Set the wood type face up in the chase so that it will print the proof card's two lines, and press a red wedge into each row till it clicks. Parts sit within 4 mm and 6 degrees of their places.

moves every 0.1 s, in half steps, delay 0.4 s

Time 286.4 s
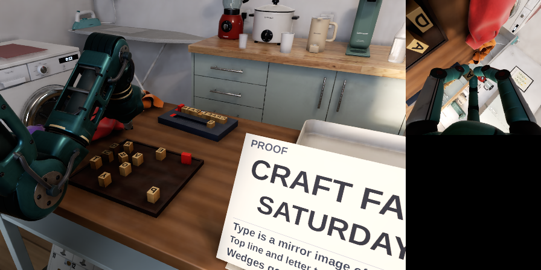C528 R451572428483553583473417548011t500482652i508505650m487508652e437561334

R529506489453422459500m504495497
R524502480447424463500m504495497
R518500469441426469500t500505498m504495497
R511502461436426476500m503495498
R506506452434430481500m503495498
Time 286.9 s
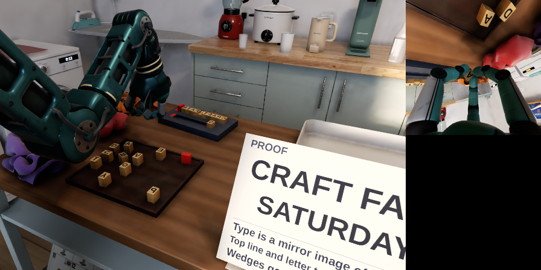C528 R460576430468585541414456524011t500482652i508505650m487508652e444551353

R502508446434434486500m503495498
R499520449444448492500m504495498
R499536464462468496500m504495498
R500548480481484498500m504495497
R501550494m504494497
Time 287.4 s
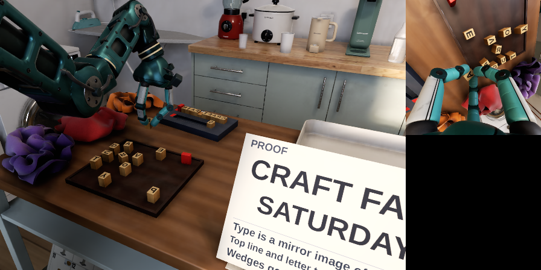C528 R464577418484594471405478479011t500482652i508505650m487508652e443539369

R500540500m504494497
R500522500m503495498
R500510500t501504498m503494498
R500506500m503494498
Rm503494498
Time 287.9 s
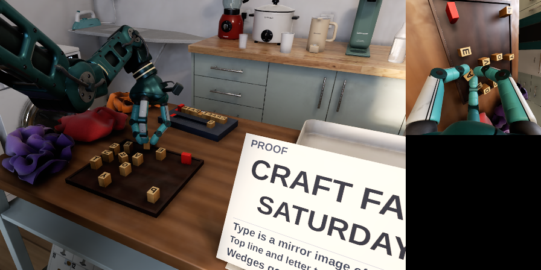C528 R464586411496584446411473464011t500482652i508505650m487508652e440538371

Rm503494497
Rm503494497
Rm503494497
Rm503494498
Rt500502499m502497499
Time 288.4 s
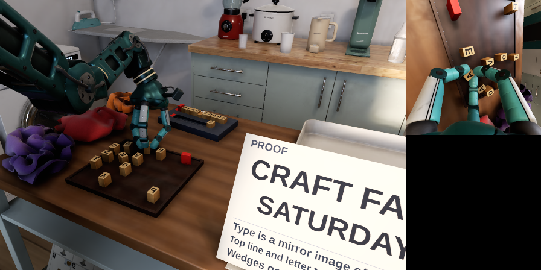C528 R464589411496585447410473465011t500482652i508505650m487508652e439538370

Rt500499500m500500501
R499500497i501501500m499500500
Rt500499500i502501500m499501499
R501498498t500498500i503502500m498501499
Rt500498500
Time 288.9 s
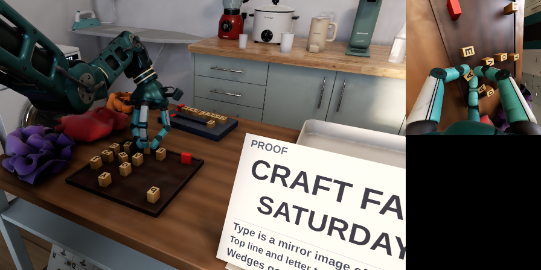C528 R464589411496585447410473465012t500482652i508505650m486508652e440538370

R500494500
R498488499i505503501m498501500
R498478499i506503502
R500468500502498501500i506503502
R499464502513492506500i504502502
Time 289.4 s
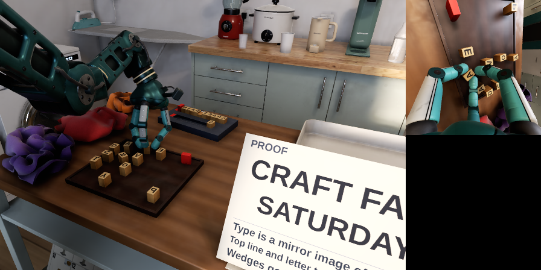C528 R464588411496585447410473465018t500479652i511506650m484509652e439538370

R498472499529482513500
R499480497546470520500
R499482497557462530500
R500482500559460535500
R502486501552466535500
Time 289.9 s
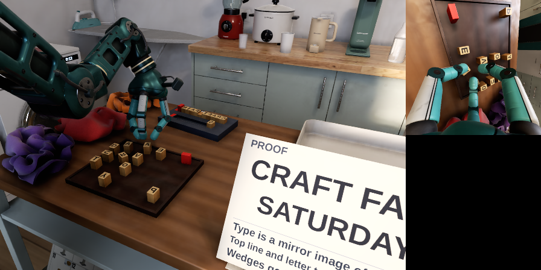C528 R464581411495588453413473459024t500479652i517510652m482510652e439539369

R502492501541472531500
R502498501529480524500
R501502503517488516500
R499506502
R498508499
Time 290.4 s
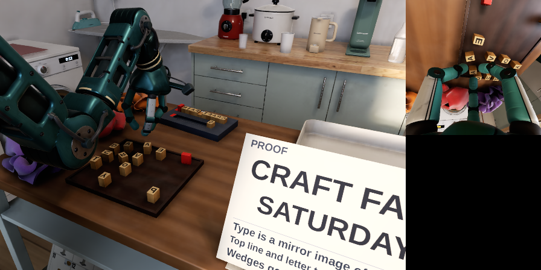C528 R463577412478597494438482424025t500479652i518510652m482510652e444552351

R500506500500500500500
hold
hold
hold
R501508498t500497500i503502500m497502500
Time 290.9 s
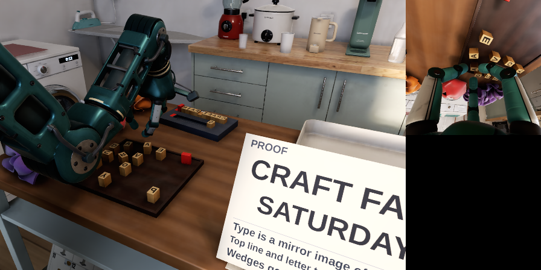C528 R463578412469595502446484417025t500479652i518510652m482510652e447555346

R499514497500498500500
R499522497500496500500
R500524500
R500528500
R498530499
R498528499
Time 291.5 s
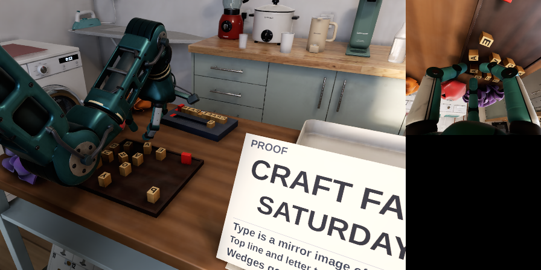C528 R463580412469595502447484417030t500476652i520512652m480512652e446555345

R500522500
R501516498
R501512498
R500506500
hold
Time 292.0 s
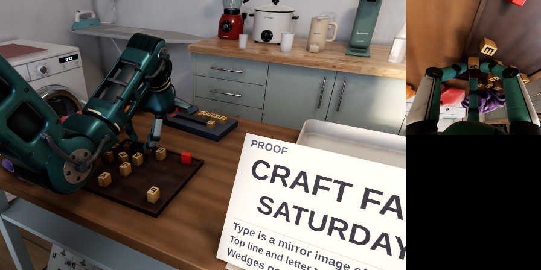C528 R463587412469595502447484416031t500476652i521512652m479512652e445556343

hold
Rt500502500i498499500m501499500
Rt500504500i496498500m503498500
Rt500504500
Rt500504500i496498500m503498500
Rt500499500i500500499m503498500
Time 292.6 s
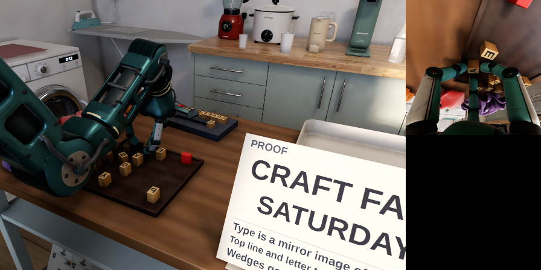C528 R463589412469595502447485416031t500476652i521512652m479512652e445557342

Rt500503499i495497498m503498499
R500500500t500505498i493496497m504498498
R500496500
R500486500t500506498m503498499
R500472500m502499499
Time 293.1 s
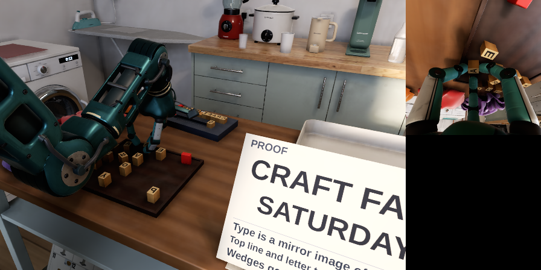C528 R463589412469595502447485416024t500479653i518511652m484509652e445557342

R502458501
R511448509500504500500t500505498
R524446524503510499500
R549460546507520499500
R573476568512528499500
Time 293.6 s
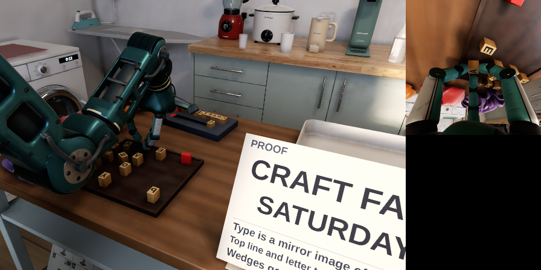C528 R463585412469595502447485416019t500480652i517510652m488507650e445556343

R585490580512534497500
R589496584512536497500
R587504585513536495500
R586508582514536493500
R576518574512532492500
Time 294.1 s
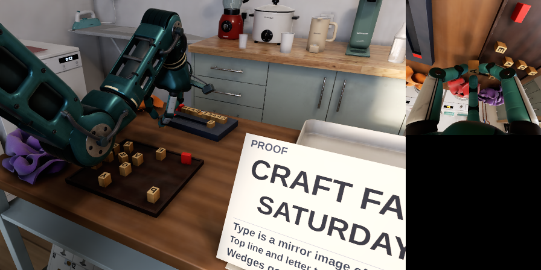C528 R475574424471595513434490425019t500480652i517510652m488507650e451550351

R562526558510526493500
R535536533506516496500
R512540512
R499532502
R498518499
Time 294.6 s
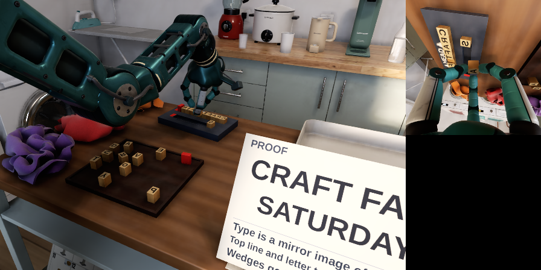C528 R497577445481594529415499448019t500480652i517510652m488507650e460539362

R500508500
R500506500501500498500
hold
hold
hold
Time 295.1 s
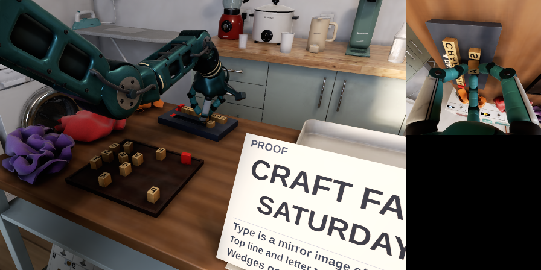C528 R500583448483593532412501452019t500480652i517510652m488507650e461536364

R502504496499500497500
R504510495498500495500
R503512497
hold
R497504497
R496502494497500501500
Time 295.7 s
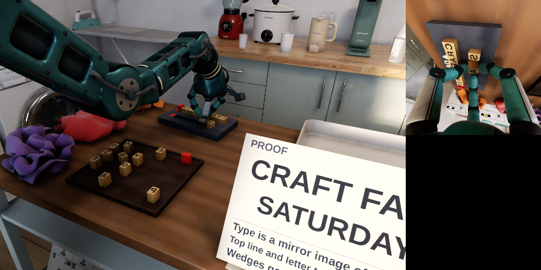C528 R500584447485594532412502452019t500480652i517510652m488507650e460537364

R498504499490500507500
R504506506482500512500
R508508506478500514500
R509508504482500512500
R508506501488500508500
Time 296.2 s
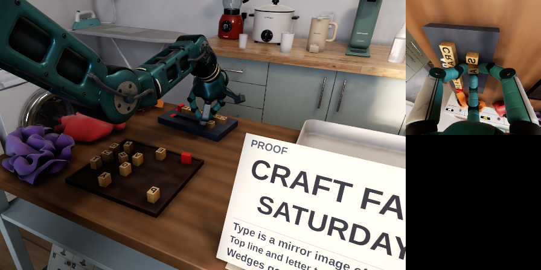C528 R500586446486594531413503452019t500480652i517510652m488507650e460538363

R504504500494500504500
R503502499
hold
hold
Rt500503499i497498499
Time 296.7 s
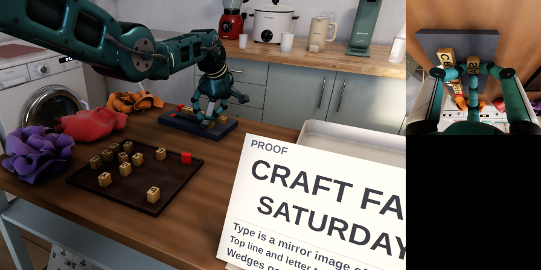C528 R502588447476596516413487452019t500480652i517510652m488507650e466522373

R500500500t500499500i499500500
Ri501500500m499501500
Rt500498500i501501500m498501500
R499498502t500498499i502501499m497502500
Rt500497500i502501500
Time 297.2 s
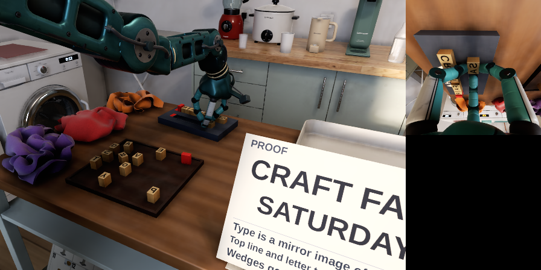C528 R502588447476596516413486452019t500480652i517510653m488507650e467520374

R497492501t500498500i502501500
R498484499m497502501
R498470499m496503502
R494462495501498498500m495503502
R478468481501492494500m496502502
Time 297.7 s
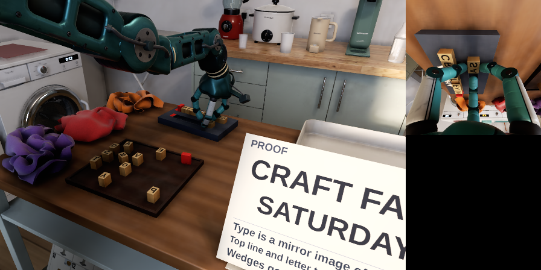C528 R502588447476596516413486452025t500476652i520511652m485508650e467520374

R460480467501488487500
R444488453503484484500
R433490444505482480500
R423490433506478476500
R413492426508474473500
